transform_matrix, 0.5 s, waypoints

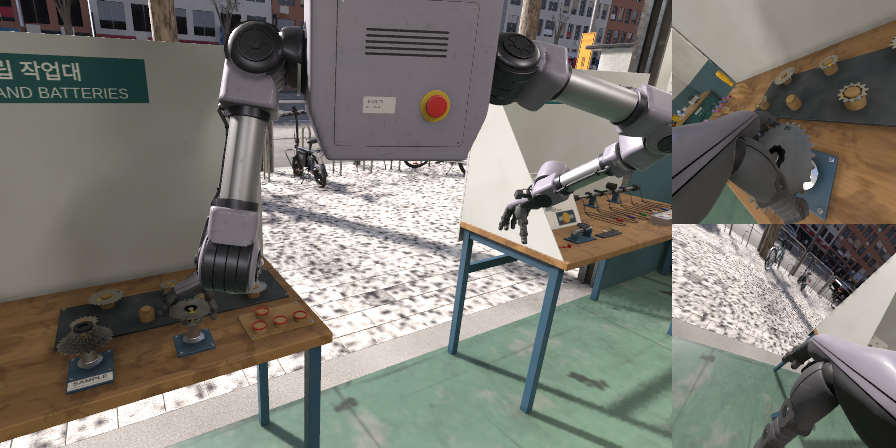R 372 -509 247, 0 0 -100, 100 0 0, 96, tips 15 -12 123, 26 105 124, 5 106 125, -16 106 122, -40 102 103. L 251 414 85, -5 -1 -100, -31 -95 2, 96, tips 16 -2 124, 28 -120 113, 5 -118 117, -17 -115 115, -42 -112 96. Base. Camera -718 180 666, 94 -12 -33, -12 -99 3
right matrix: 0.000 1.000 0.000 0.372 1.000 0.000 0.000 -0.509 0.000 0.000 -1.000 0.247; gripper: 0.096; thumb: 0.015 -0.012 0.123; index: 0.026 0.105 0.124; middle: 0.005 0.106 0.125; ring: -0.016 0.106 0.122; little: -0.040 0.102 0.103
left matrix: 0.950 -0.307 -0.047 0.251 -0.308 -0.951 -0.008 0.414 -0.042 0.022 -0.999 0.085; gripper: 0.096; thumb: 0.016 -0.002 0.124; index: 0.028 -0.120 0.113; middle: 0.005 -0.118 0.117; ring: -0.017 -0.115 0.115; little: -0.042 -0.112 0.096
base: 0.000 0.000 0.000

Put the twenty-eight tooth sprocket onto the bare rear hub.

right matrix: 0.000 1.000 0.000 0.371 1.000 0.000 0.000 -0.509 0.000 0.000 -1.000 0.247
left matrix: 0.950 -0.307 -0.047 0.251 -0.308 -0.951 -0.007 0.414 -0.042 0.021 -0.999 0.066; gripper: 0.087; thumb: 0.015 -0.015 0.125; index: 0.030 -0.115 0.116; middle: 0.005 -0.112 0.119; ring: -0.019 -0.113 0.116
